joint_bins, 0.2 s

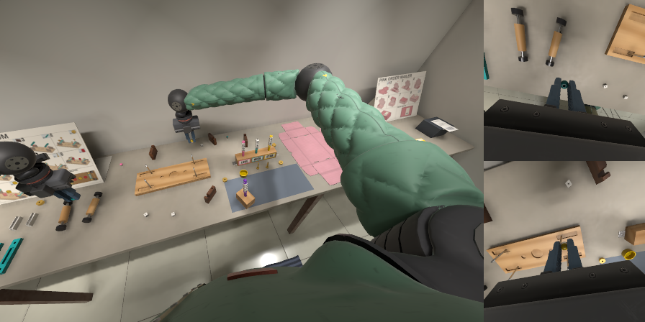R joints 87 23 -99 93 -93 79 -108, 789 37 153, 0 0 -100, -2 -100 0, 13. L joints 87 81 -99 123 82 -80 42, 585 475 170, 0 0 -100, 0 -100 0, 14. Torso joints 720. Base. Head -17 49. Camera 137 -18 695, 62 -20 -76, -30 -95 1

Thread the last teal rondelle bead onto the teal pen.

130 145 128 143 126 128 134 18 128 114 131 133 129 124 147 21 128 128 128 128 128 128
